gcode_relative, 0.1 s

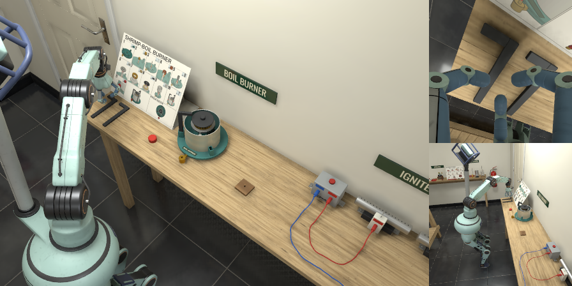R 480 449 55, 1 0 -100, -1 -100 0, 31, tips 0 -23 132, 21 12 132, -20 12 132. Base. Camera -253 -797 1330, 50 40 -76, 63 -78 0

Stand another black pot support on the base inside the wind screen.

G91 G1 X-11.5 Y-0.8 Z-5.7 A0.0 B0.0 C0.0 S22.0
M100 (thumb) 0.0 4.2 -2.5
M100 (index) -4.7 -3.9 -3.3
M100 (middle) 6.0 -3.9 -3.5
